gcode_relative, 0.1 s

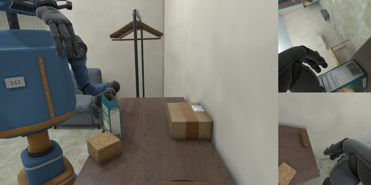R 427 68 365, 0 0 -100, 100 0 0, 96, tips 17 -13 122, 29 106 124, 6 107 125, -18 107 121. L 334 240 82, 94 -22 -26, 23 97 -1, 70, tips 17 -3 124, 27 -89 125, 6 -89 125, -16 -89 121. Camera 989 -119 387, -73 62 -28, 66 75 -4

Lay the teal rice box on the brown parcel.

T2 G91 G1 X5.6 Y-1.0 Z-0.1 A0.0 B0.0 C0.0 S54.9
T2 M100 (thumb) 0.1 -13.8 0.0
T2 M100 (index) -1.0 7.4 0.0
T2 M100 (middle) 0.0 4.6 -1.0
